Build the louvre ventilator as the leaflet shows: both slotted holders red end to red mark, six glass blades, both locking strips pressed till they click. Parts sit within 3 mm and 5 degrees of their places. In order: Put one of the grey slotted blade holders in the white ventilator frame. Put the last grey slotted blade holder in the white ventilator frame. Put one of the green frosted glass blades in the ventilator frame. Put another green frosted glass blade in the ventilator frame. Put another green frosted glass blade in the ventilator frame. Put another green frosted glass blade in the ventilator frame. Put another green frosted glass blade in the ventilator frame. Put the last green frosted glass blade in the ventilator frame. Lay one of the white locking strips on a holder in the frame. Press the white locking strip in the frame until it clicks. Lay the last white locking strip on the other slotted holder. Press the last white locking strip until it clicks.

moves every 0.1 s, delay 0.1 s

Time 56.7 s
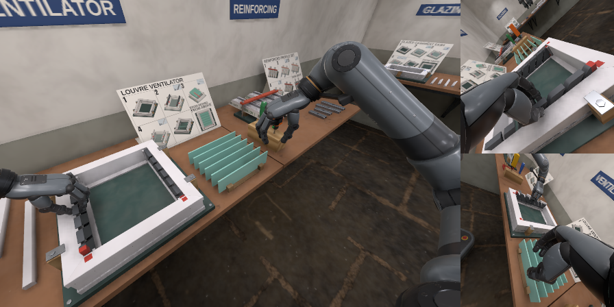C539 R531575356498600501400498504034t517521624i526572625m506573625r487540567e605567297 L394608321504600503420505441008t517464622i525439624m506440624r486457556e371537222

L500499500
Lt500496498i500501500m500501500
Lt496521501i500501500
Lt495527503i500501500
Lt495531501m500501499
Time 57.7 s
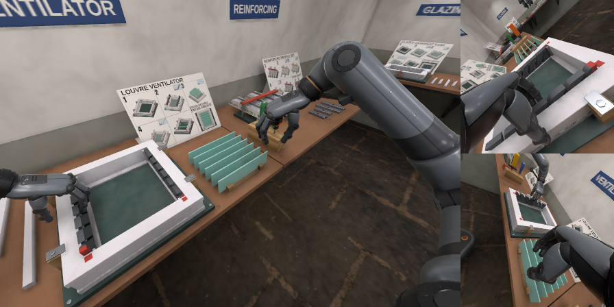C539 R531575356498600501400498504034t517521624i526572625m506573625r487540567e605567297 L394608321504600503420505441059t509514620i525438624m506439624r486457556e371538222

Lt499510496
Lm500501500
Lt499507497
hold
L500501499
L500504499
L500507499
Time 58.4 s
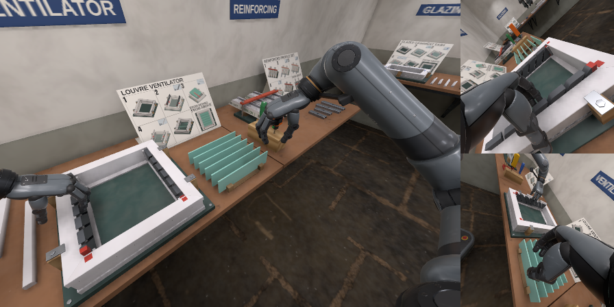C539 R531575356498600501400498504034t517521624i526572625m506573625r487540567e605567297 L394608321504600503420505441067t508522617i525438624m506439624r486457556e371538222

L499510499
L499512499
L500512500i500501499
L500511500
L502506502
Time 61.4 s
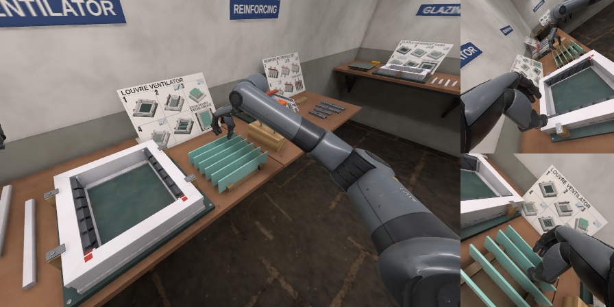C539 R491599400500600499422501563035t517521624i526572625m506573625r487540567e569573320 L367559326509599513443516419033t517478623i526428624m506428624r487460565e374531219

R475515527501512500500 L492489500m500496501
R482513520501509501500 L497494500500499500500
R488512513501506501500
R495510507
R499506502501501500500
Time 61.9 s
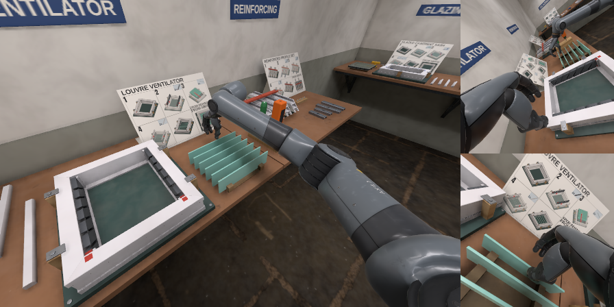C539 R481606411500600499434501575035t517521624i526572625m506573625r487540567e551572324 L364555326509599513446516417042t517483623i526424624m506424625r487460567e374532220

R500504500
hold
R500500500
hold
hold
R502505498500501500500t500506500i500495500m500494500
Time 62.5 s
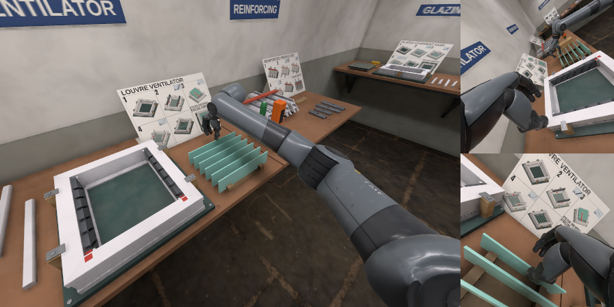C539 R481608411500600500435500576035t517521624i526572625m506573625r487540567e550573324 L364555326509599514446516417042t517483623i526424624m506424625r487460567e373532220

R503510497500502500500t500511500i499489500m500489500
R503515498t500505499i500498500m500498499r500500499
R501516499t501514496i500494498m500494497r500500497 L500500500
R500516499t500502500i500496500m500496500r500499500
R500513500t500504499i500496499m500496499r500500501
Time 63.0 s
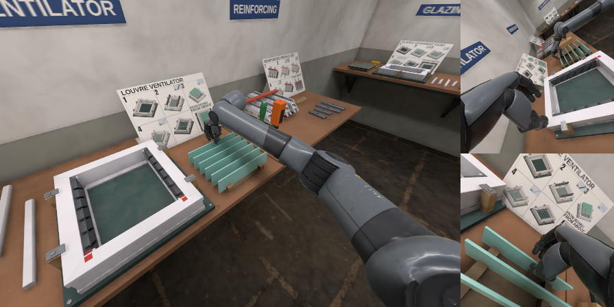C539 R482615410500600500436500577012t518535622i525563624m506563623r487540565e552577322 L364555326509599514446516417042t517483623i526424624m506424625r487460567e373532220

R500507500t501511496i499493498m500494498r500500499
Rt499499501i500499501m500499501r500500501
Rt500504499i500498500m500497500r500500499
Rt501509497i500495498m500495498r500500497
Rt500496502i500501501m500501501r500500501
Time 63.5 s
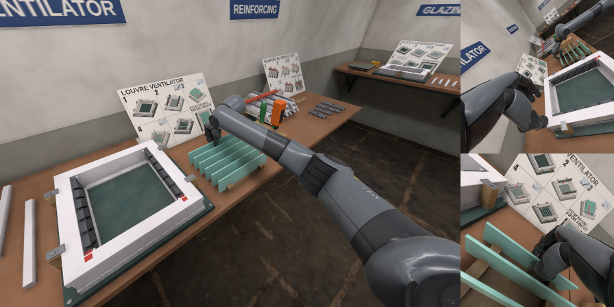C539 R482617410500600500436500577003t517539621i525558623m506558623r487540565e552577322 L364555326509599514446516417042t517483623i526424624m506424625r487460567e373532220

Rt499493502i500504501
Rt500503500i500498500m500498500r500500501
Rt502519492i499489496m500489495r500500497
Rt504528488i499485495m500485493r500500497
Rt500497501i500502501m500501501r500500501
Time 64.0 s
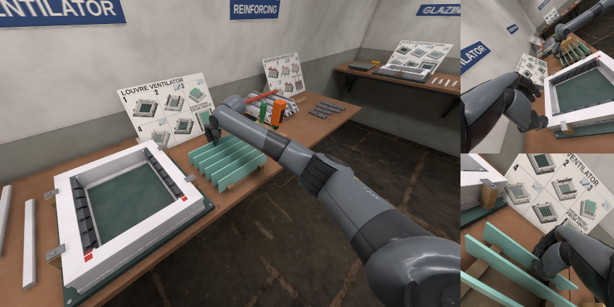C539 R482617410500600500436500577000t517541621i524557623m506557623r487540564e552577322 L364555326509599513446516417042t517483623i526424624m506424625r487460567e373532220

Rt501507498i500497499m500496499r500501501
Rt503518492i499492496m500491495r500501498
Rt503525488i499488495m500488493r500500497
R500499500m500487494r500500497
R500495500t503523489m500488494r500500497
R500488500
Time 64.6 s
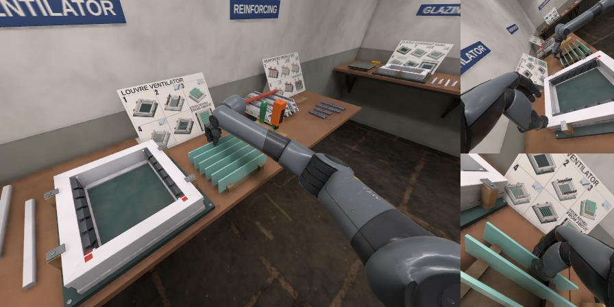C539 R482617410500600500436500577000t517541621i524557623m506557623r487540562e552577322 L364555326509599513446516417042t517483623i526424624m506424625r487460567e373532220

R498478498501501500500i499488495r500500497e503489503
R494470494501500501500
R487466487502500502500r500501498
R480466482503500502500
R472468477503499502500
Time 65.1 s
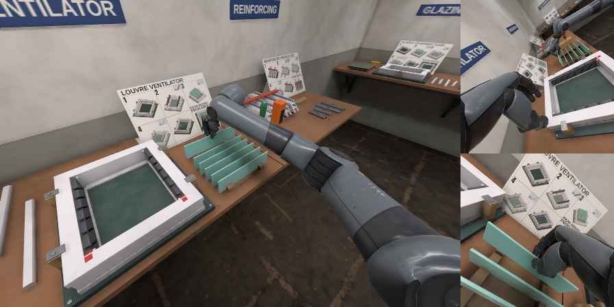C539 R478604407498600502436497577000t517541621i524557623m506556623r487541558e554573323 L364555326509599513446516417042t517483623i526424624m506424625r487460567e373532220

R466471472504499503500r500501499
R463477469506499505500
R463484468507499506500
R462492466508499507500
R459497465509498508500
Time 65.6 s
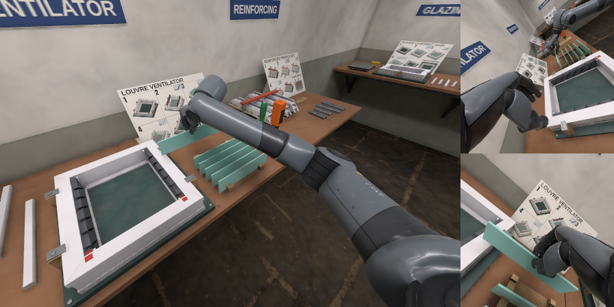C539 R458591392490599513436484575000t517541621i524557623m506556623r486542557e551576323 L364555326509599513446516417042t517483623i526424624m506424625r487460567e373532220

R458500465509498509500e491516495
R457500464510498509500e488516494
R459500464510499509500e484518493
R459500463510498509500e480519491
R459501464510498509500e478518490
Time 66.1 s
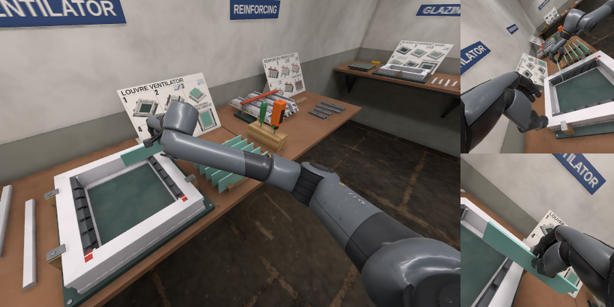C539 R436591375476593529438462569000t517541621i524557623m506556623r486542557e545583320 L364555326509599513446516417042t517483623i526424624m506424625r487460567e373532220

R458501465510498509500e475517488
R460503466510499508500e475516487
R463504468510499508500e476514486
R472506475508499506500
R481508483505499504500
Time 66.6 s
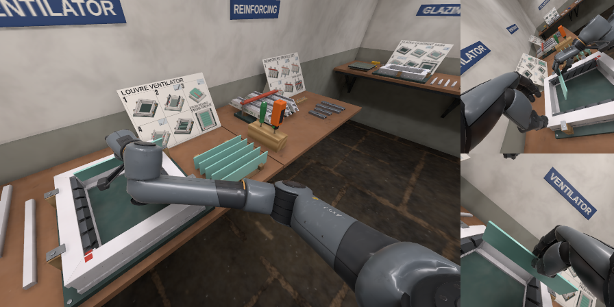C539 R412592356461580546444440557000t517541621i524557623m506556623r486542557e530593312 L364555326509599514446516417042t517483623i526424624m506424625r487460567e374532220

R490508491502499503500
R496506497
hold
R501500500501500500500
hold
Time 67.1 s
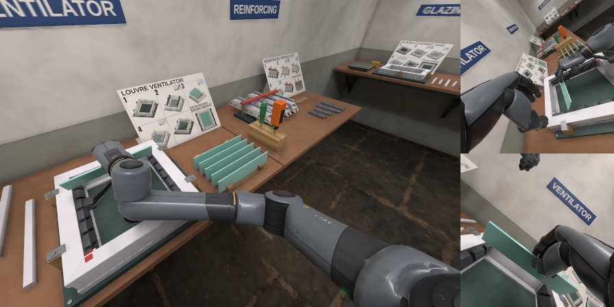C539 R407596353458577548446436555000t517541621i524557623m506556623r486542557e528595310 L364556326509599513446516417042t517483623i526424624m506424625r487460567e374532220

hold
hold
R499502502
R498504503500501500500
R496507505499502500500
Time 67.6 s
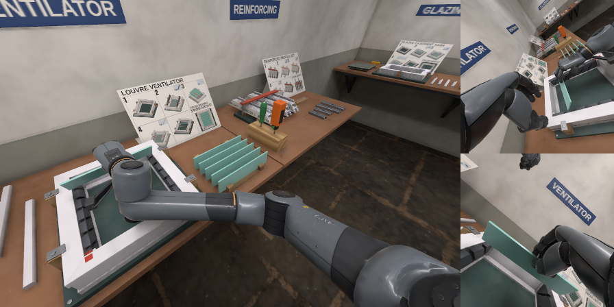C539 R407597354458577548446436555000t517541621i524557623m506556623r486542557e527596310 L364555326509599514446516417042t517483623i526424624m506424625r487460567e373532220

R496508506499502500500
R496508506500502500500t504522490m500487493r500501499
R496508505
R497509504
R498509503499500499500
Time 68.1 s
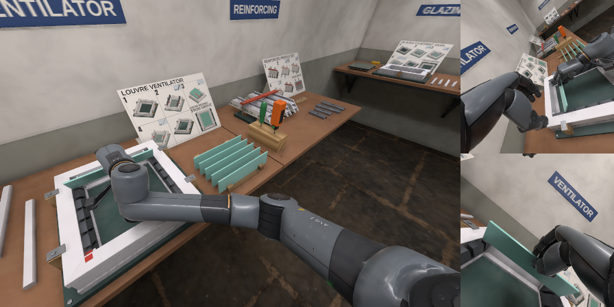C539 R405602357460577549447437557000t517541621i524557623m506556623r486543556e525596308 L364555326509599514446516417042t517483623i526424624m506424625r487460567e374532220

R499509501498500498500
R500509500497500498500
R499510502496500497500
R497511505495501495500e493492503
R495511507493500494500
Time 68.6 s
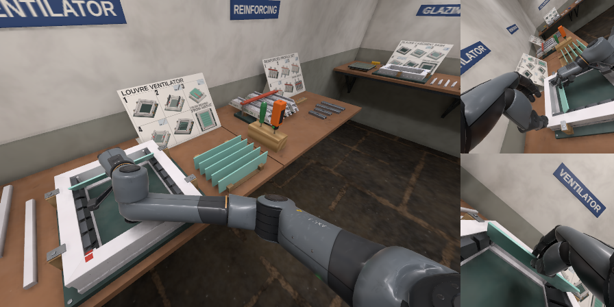C539 R404607358463581545445442560000t517540622i524557623m506556623r486543556e523596308 L364555326509599514446516417042t517483623i526424624m506424625r487460567e373532220

R493510509492500493500
R492510510492500493500
R492511509492500493500e484482502
R492511508492500494500t504525488i499489496m500489494e485478504
R493511508493500495500e486478503
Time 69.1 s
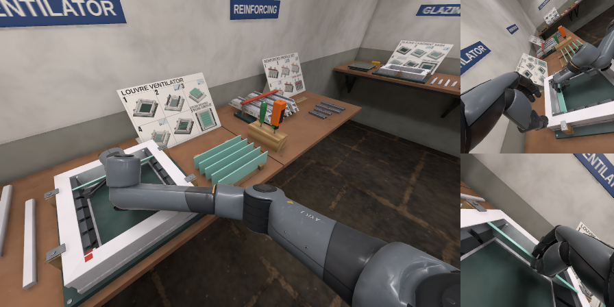C539 R400613363474591532438459567001t517539622i524556623m506556623r486543556e514586310 L364555326509599514446516417042t517483623i526424624m506424625r487460567e373532220

R495509506495500496500e489483501
R497506504e494489501
hold
hold
hold
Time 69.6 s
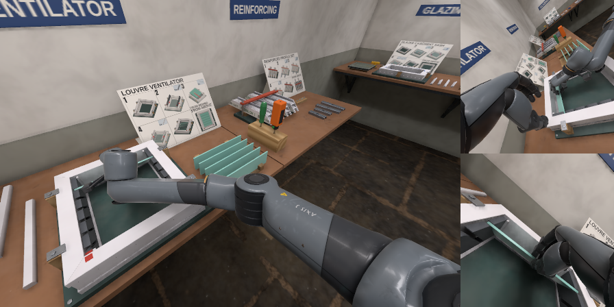C539 R398616365477593528437463569001t517539622i524556623m506556623r486543556e511581310 L364555326509599514446516417042t517483623i526424624m506424625r487460567e373532220

R500499500500500500500
hold
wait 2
R501501499t503523490i499492497m500491496
R501503499t501510497i500496499m500496499e501497502
R501503499501500500500t500499500i500501500m500501500e503496503
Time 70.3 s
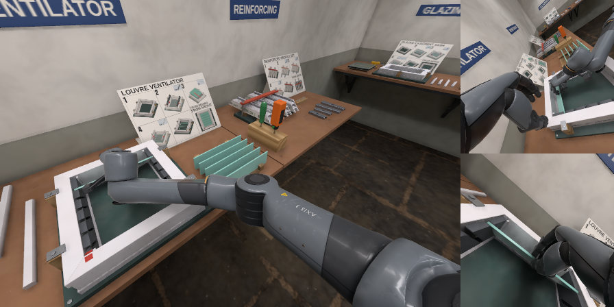C539 R398616365476593529438463569001t517538623i524556623m506556623r486543556e512581311 L364555326509599514446516417042t517483623i526424624m506424625r487460567e373532220

R501502499501500501500t500499500e503496504
R502500498t500498500i500502500m500502500
R504495497t500498500i500502500m500502500
R509488498t500495500i500504500m500505500
R517482500500500499500t500488500i501511500m500512500r500498504
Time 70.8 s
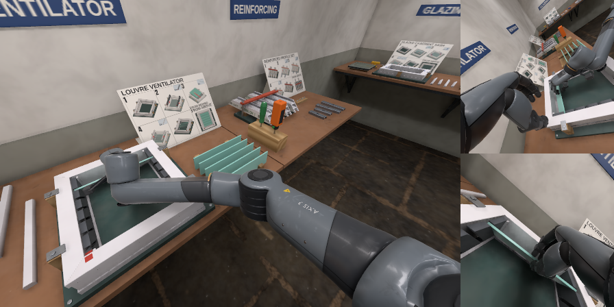C539 R399614364475592530438461568007t517536623i525559624m506559623r486543556e514580312 L364556326509599513446516417042t517483623i526424624m506424625r487460567e374532220

R527480506499501499500t500487500i501513501m500512501r500497506
R535480513498500498500t500489501i501509501r500499506
R541482519497500497500m500504501r500499506
R546484523496500497500r500499505
R548489525495500497500
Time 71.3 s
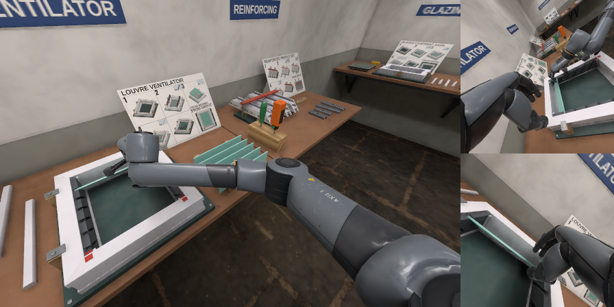C539 R420604371479594526437466570035t517521624i526572625m506572624r487540565e533577320 L364555326509599514446516418042t517483623i526424624m506424625r487460567e374532220

R548494526495501496500
R548497526495501495500i500501500
R549499525494500495500
R549499525494500495500
R549499526494501495500e528488502
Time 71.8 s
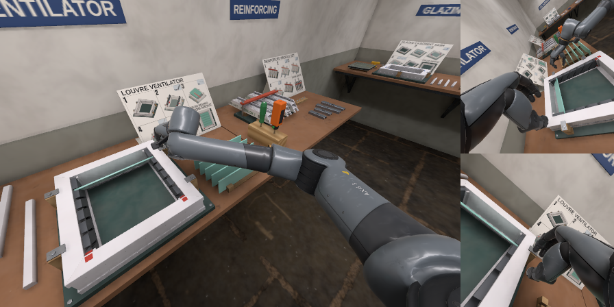C539 R447602384486598517435479573035t517521624i526573625m506572624r487540566e551574323 L364555326509599514446516418042t517483623i526424624m506424625r487460567e374532220

R549499526494501495500e527485501
R549500526494501495500
R548500526494500495500
R547501525494500495500
R544503523495501495500
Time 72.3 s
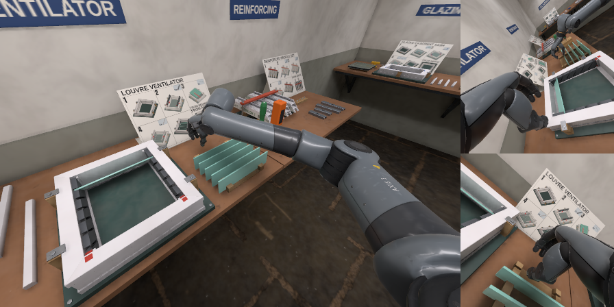C539 R474603397495600505434493575035t517521624i526573625m506572624r487540566e563568323 L364555326509599514446516417042t517483623i526424624m506424625r487460567e373532220

R538506520496501496500
R529510515497500497500
R518511509498500498500
R508510505
R502507502
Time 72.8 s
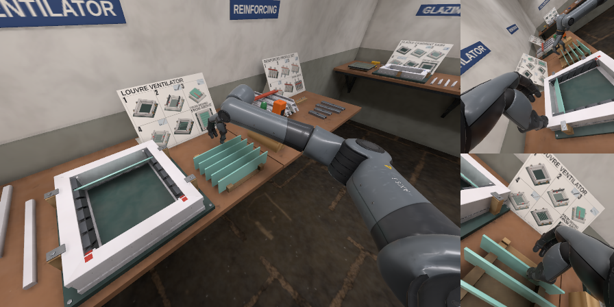C539 R488607404500600500435500576035t517521624i526573625m506572624r487540566e566568322 L364555326509599514446516417042t517483623i526424624m506424625r487460567e373532220

R500504500
hold
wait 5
R500500499
hold
hold
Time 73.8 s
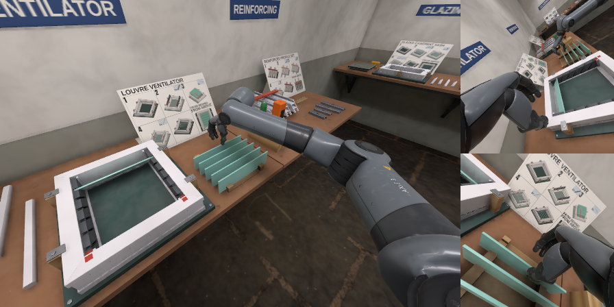C539 R488608404500600500435500576035t517521624i526573625m506572624r487540566e566568322 L364555326509599514446516417042t517483623i526424624m506424625r487460567e373532220

hold
R501504498500501500500t500507499i499495500m500495500
R501509496500502500500t500512499i499489500m500490500
R501514496t500505499i500498500m500499500
R501515498500501500500t501513497i500494498m500495498r500501498
R500515499t500501500i500496500m500497500r500500501
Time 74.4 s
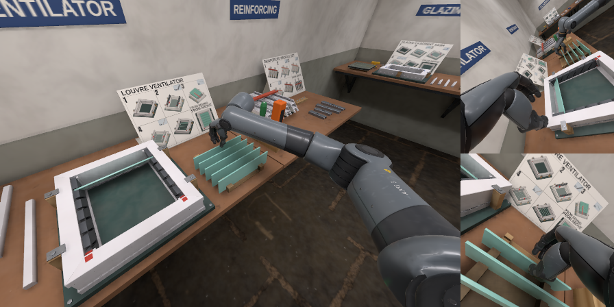C539 R488614402500600500436500577020t517530623i525566624m506567624r487540566e567571321 L364555326509599514446516417042t517483623i526424624m506424625r487460567e373532220

R500512500i500497501m500496501r500500501
R500507500t499498502i500498501m500498501
Rt500505499i500497499m500498499r500500499
Rt502517495i499491497m500492497r500500497
Rt500501500i500498500m500499500r500501500
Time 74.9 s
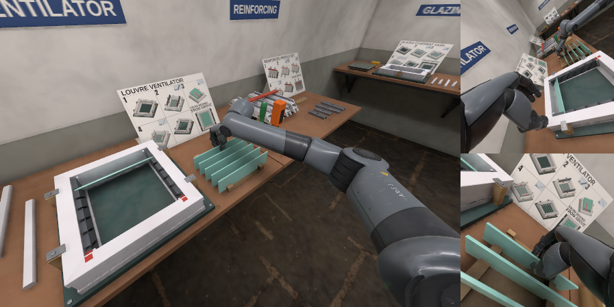C539 R488617402500600500437500577006t517537622i525559624m506561623r487540566e567572321 L364555326509599514446516417042t517483623i526424624m506424625r487460567e373532220

Rt500504499i500497500m500498500r500500499
Rt501512496i499493498m500495498r500501498
Rt503525489i499486495m500487495r500500497
Rt503522490m500489495r500500497
Rt503522490i499486495m500488495r500500497
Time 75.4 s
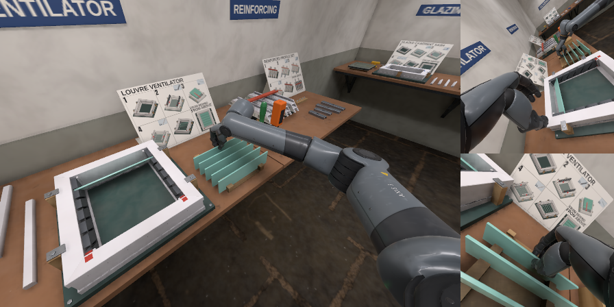C539 R488617402500600500436500577000t517541621i524557624m506557623r487541563e567572321 L364555326509599513446516417042t517483623i526424624m506424625r487460567e373532220

R501495500i499486494
R500489499r500500497e501492502
R497479498t504523489i499486494
R494471495501500501500r500501497
R487466488502500501500
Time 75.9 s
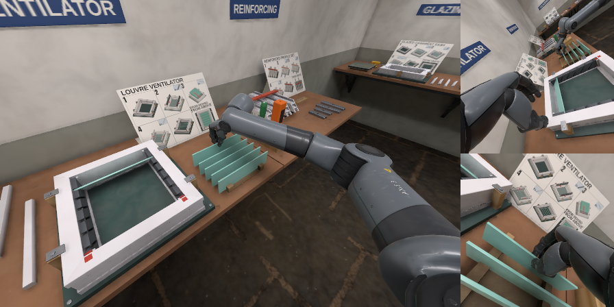C539 R487611402500600500436500577000t517541622i524557624m506557623r487541559e568570321 L364555326509599513446516417042t517483623i526424624m506424625r487460567e373532220

R480465482502499502500
R472467476503499503500r500501499
R466472472504500504500
R462478469506499505500e494497502
R462485468507499506500
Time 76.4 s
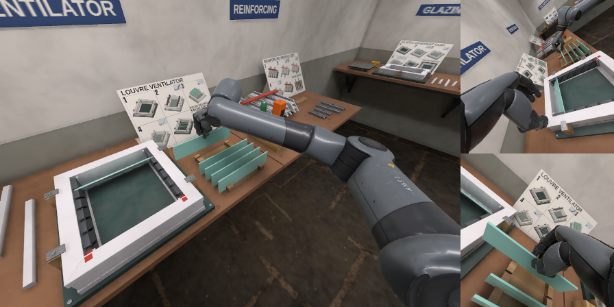C539 R473595391494600507436491576000t517541622i524557624m506557623r486543557e567566322 L364555326509599513446516417042t517483623i526424624m506424625r487460567e373532220

R461492466508499507500
R459499465509498508500
R458501465510498508500
R458502465510498509500
R458502464510498509500
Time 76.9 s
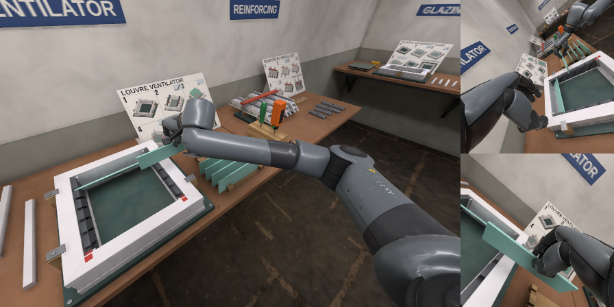C539 R447592371479594525437467571000t517541621i524557624m506557623r486543557e559574322 L364555326509599513446516417042t517483623i526424624m506424625r487460567e374532220

R459502464510498509500e476521496
R459502465511498509500e474519495
R459503466511499509500e471519493
R460504467510499509500e470519491
R464505469509498508500e471517490
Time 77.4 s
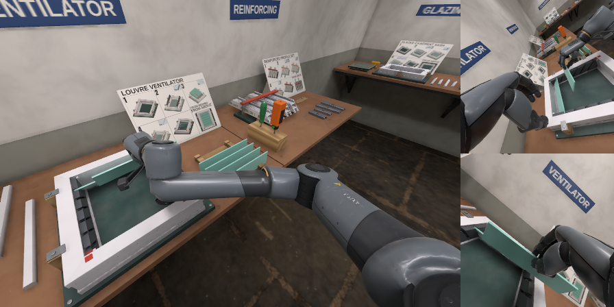C539 R423594354464583542443444560000t517541621i524557624m506557623r486543557e543585319 L364556326509599513446516417042t517483623i526424624m506424625r487460567e374532220

R472507476507498506500e478514491
R481508484505499504500
R490508491
R497506497501500501500
R500503500
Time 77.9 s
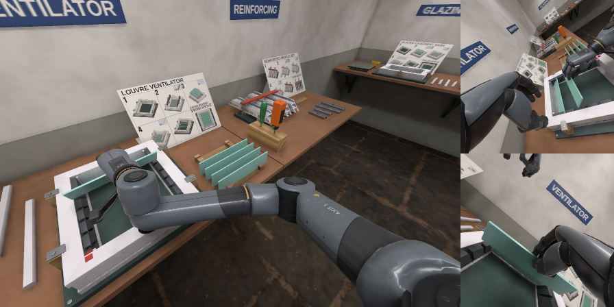C539 R414597346458577548445436555000t517541621i524557624m506557623r486543557e536590316 L364555326509599513446516417042t517483623i526424624m506424625r487460567e374532220

R501501500500500501500
hold
hold
hold
R499501501500502500500
R497504502500503500500
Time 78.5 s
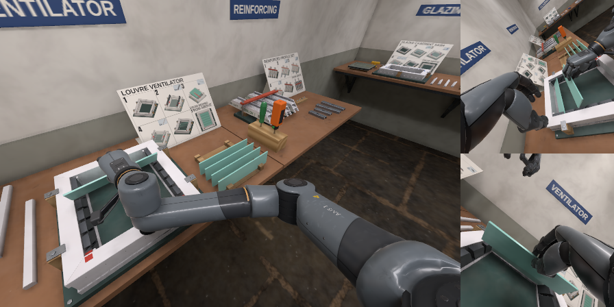C539 R414598346457577548446436555000t517541621i524557624m506557623r486543557e536591315 L364555326509599514446516417042t517483623i526424624m506424625r487460567e374532220

R496507502500503500500
R496508503499503500500
R497508503499502499500
R498508502
R500508500498500499500
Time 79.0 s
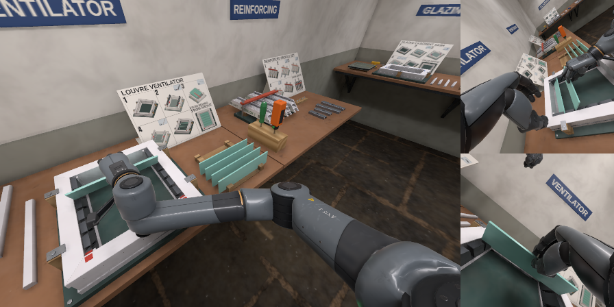C539 R412602348461578549448437558000t517541621i524557624m506557623r486543557e532592314 L364555326509599513446516417042t517483623i526424624m506424625r487460567e374532220

R501509500497500498500
R499509502496500496500
R496510505494500495500e493493502
R493510507493500494500e490490503
R492511508492500493500
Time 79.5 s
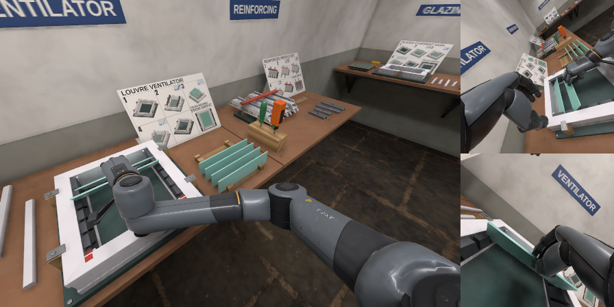C539 R411608349466584543445445563000t517541622i524557624m506556623r486543557e529590314 L364555326509599514446516417042t517483623i526424624m506424625r487460567e373532220

R492510509492500493500
R492510510492500494500
R492511509493500494500
R493511508494500494500
R495508506495500496500
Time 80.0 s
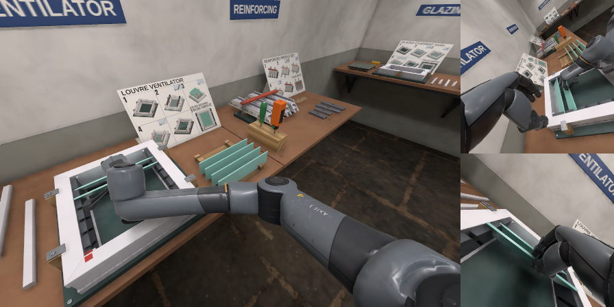C539 R406614354476592531439460569001t517539622i524556624m506556623r486543557e522586313 L364555326509599514446516417042t517483623i526424624m506424625r487460567e373532220

R497506504497500498500
hold
R501502501499500499500
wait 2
R500499500500500500500t504526487i499488495
hold
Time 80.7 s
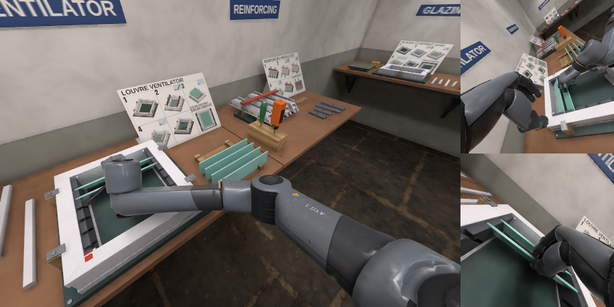C539 R405615356478593528438464570001t517539623i524556624m506556623r486543557e520585313 L364555326509599514446516417042t517483623i526424624m506424625r487460567e373532220

hold
hold
R501501500500500500500t502517493i499493497m500494497
R501502500t500503499i500499500m500499500
R501502500501500501500t500499500i500501500m500501500
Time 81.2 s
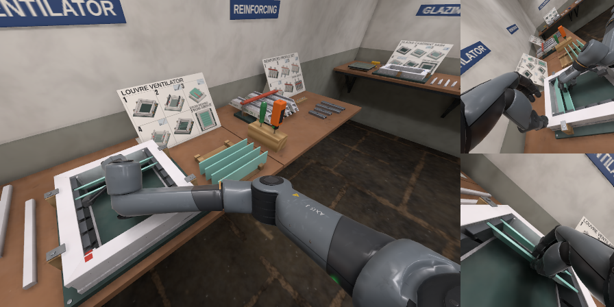C539 R405616356477593529439463570002t517538623i524556624m506556623r486543557e521586313 L364555326509599514446516417042t517483623i526424624m506424625r487460567e373532220

R501501499t500498500i500501500m500502500
R502498498t500499500i500502500m500503500
R504494497500500500500t500498500i500502500m500503500
R510487498t500492500i501508500m500508501r500499503
R517482500t500486500i501514500m500513501r500498506
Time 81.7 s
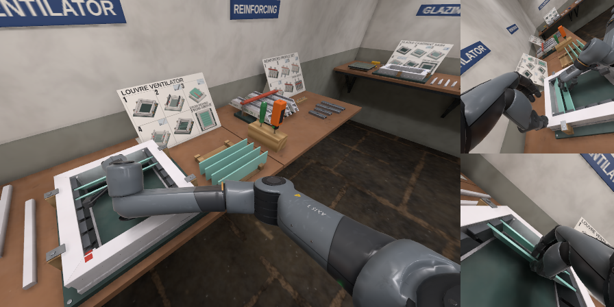C539 R407613355476592530439461569010t517534623i525560624m506561623r487542557e523586314 L364555326509599514446516417042t517483623i526424624m506424625r487460567e374532220

R527480506499500499500i501512501r500498507
R535480513498500498500t500492501m500507501r500499505e530492513
R541482520497500497500r500500504e535490513
R545485523496500497500e537491511
R547490524495500496500r500500502e538492508
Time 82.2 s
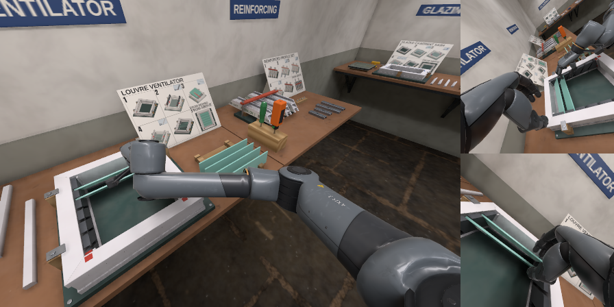C539 R427603362479594527438466571034t517521624i526572625m506572625r487541566e540583320 L364555326509599514446516417042t517483623i526424624m506424625r487460567e373532220

R548494525495500496500e537492505
R548497526495500496500e536491503
R548499526494500495500
R548499526494501495500
R548499526494501495500
